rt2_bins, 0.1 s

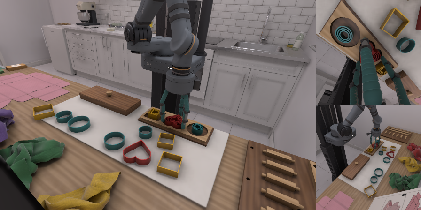R 360 234 41, -1 0 -100, 100 0 -1, 88. Camera 901 440 437, -76 -41 -50, -49 87 4

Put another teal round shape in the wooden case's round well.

0 128 128 133 128 128 128 62
